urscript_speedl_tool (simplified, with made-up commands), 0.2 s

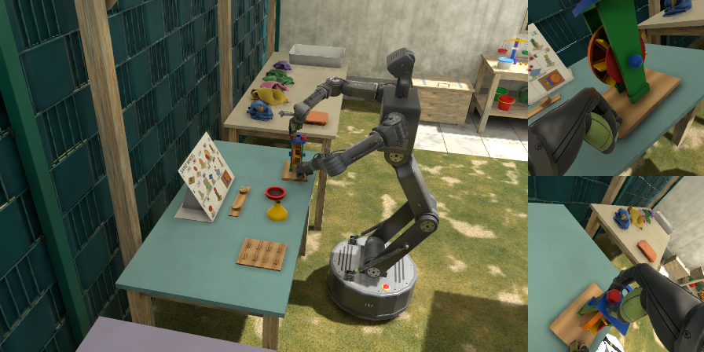R 180 1056 2164, 0 100 0, -13 0 99, 25, tips 14 27 124, 24 68 125, 7 66 125, -11 43 56, -22 42 51. L 243 1254 2077, 3 95 32, 89 12 -45, 0, tips 21 -44 80, 17 -48 125, 6 -44 75, -10 -40 66, -22 -38 60. Base. Camera 1282, 1 52 86, 100 -2 0

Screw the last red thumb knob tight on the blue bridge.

right: speedl(in_tool([0.000, 0.000, 0.000, 0.00, 0.00, -0.62]), a=5)
right: rq_move(157)
right: set_thumb([0.002, -0.012, 0.000])
right: set_index([0.000, 0.010, 0.000])
right: set_middle([0.000, 0.021, 0.000])
right: set_ring([-0.001, -0.005, 0.018])
right: set_little([-0.004, 0.001, 0.015])
left: speedl(in_tool([0.000, 0.000, 0.000, 0.00, 0.00, 0.00]), a=5)
left: rq_move(255)
left: set_thumb([0.000, 0.000, 0.000])
left: set_index([0.000, 0.000, 0.000])
left: set_middle([0.000, 0.000, 0.000])
left: set_ring([0.000, 0.000, 0.000])
left: set_little([0.000, 0.000, 0.000])
set_base([0.000, 0.000, 0.00])
